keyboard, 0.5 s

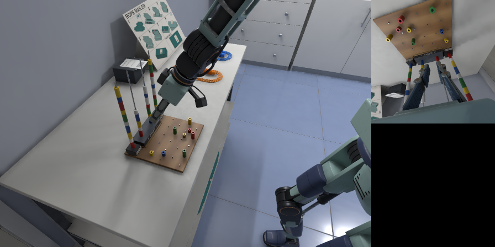R -97 463 518, -47 86 17, -35 0 -94, 23. Camera 1379, -1 70 72, 100 1 0

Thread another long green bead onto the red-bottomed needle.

> d52 f52 w27 k1
